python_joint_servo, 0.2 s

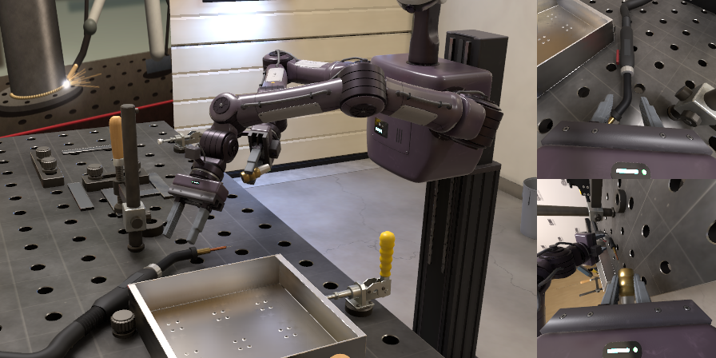R joints 90 69 -97 133 -21 -17 1, 494 -49 92, 60 67 -43, -28 -34 -90, 24. L joints 110 -1 -129 55 -70 -7 1, 731 142 61, 57 42 -71, 58 -81 -1, 48. Torso joints 596. Camera 1109 1347 647, -40 -85 -35, -91 42 1
right.servo_j([1.564, 1.196, -1.685, 2.327, -0.358, -0.302, 0.026])
right.gripper.move(0.024)
left.servo_j([1.928, -0.015, -2.249, 0.963, -1.226, -0.114, 0.025])
left.gripper.move(0.048)
torso.move(0.596)

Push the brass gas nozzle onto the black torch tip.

right.servo_j([1.564, 1.195, -1.685, 2.326, -0.357, -0.303, 0.025])
right.gripper.move(0.000)
left.servo_j([1.933, 0.112, -2.178, 1.093, -1.156, -0.169, -0.095])
